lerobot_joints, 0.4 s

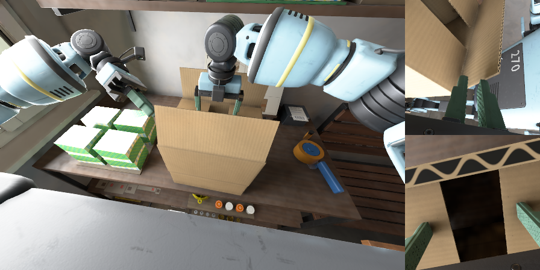R joints 121 7 -90 79 97 -92 72, 513 17 287, 5 1 -100, -1 -100 -1, 110. L joints 104 57 -75 99 148 -86 -24, 407 185 354, -44 -76 -47, -72 -1 69, 14. Torso joints 454. Base. Head 9 50. Camera 160 12 585, 63 10 -77, 15 -99 0
{"right_j1.pos": 120.7, "right_j2.pos": 7.4, "right_j3.pos": -89.6, "right_j4.pos": 78.5, "right_j5.pos": 96.6, "right_j6.pos": -92.3, "right_j7.pos": 72.2, "right_grip.pos": 100, "left_j1.pos": 104.5, "left_j2.pos": 57.4, "left_j3.pos": -74.6, "left_j4.pos": 98.6, "left_j5.pos": 148.5, "left_j6.pos": -86.0, "left_j7.pos": -24.0, "left_grip.pos": 13, "t1.pos": 454.5, "forward.pos": 0.0, "left.pos": 0.0, "turn_left.pos": 0.0, "pan.pos": 8.7, "tilt.pos": 50.4}

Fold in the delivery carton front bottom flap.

{"right_j1.pos": 120.6, "right_j2.pos": 7.4, "right_j3.pos": -89.7, "right_j4.pos": 78.5, "right_j5.pos": 96.5, "right_j6.pos": -92.3, "right_j7.pos": 71.9, "right_grip.pos": 100, "left_j1.pos": 110.6, "left_j2.pos": 61.9, "left_j3.pos": -71.0, "left_j4.pos": 111.7, "left_j5.pos": 139.7, "left_j6.pos": -84.7, "left_j7.pos": -22.0, "left_grip.pos": 13, "t1.pos": 454.4, "forward.pos": 0.0, "left.pos": 0.0, "turn_left.pos": 0.0, "pan.pos": 8.6, "tilt.pos": 50.4}
